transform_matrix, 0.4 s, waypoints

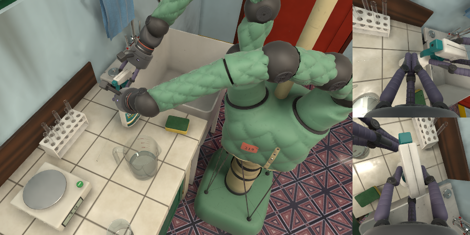R 232 -563 219, 50 -35 -79, 15 -86 48, 42. L 306 -552 212, -33 -75 -57, -68 -24 70, 2. Camera 776 -122 865, -57 -24 -78, -40 92 1
right matrix: 0.852 0.148 0.503 0.232 0.358 -0.865 -0.352 -0.563 0.383 0.480 -0.789 0.219; gripper: 0.042
left matrix: 0.657 -0.678 -0.329 0.306 -0.619 -0.236 -0.750 -0.552 0.431 0.696 -0.575 0.212; gripper: 0.002

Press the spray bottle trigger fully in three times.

right matrix: 0.852 0.148 0.502 0.231 0.356 -0.867 -0.348 -0.561 0.384 0.475 -0.792 0.215; gripper: 0.033
left matrix: 0.654 -0.681 -0.328 0.272 -0.618 -0.232 -0.752 -0.558 0.436 0.694 -0.572 0.204; gripper: 0.000
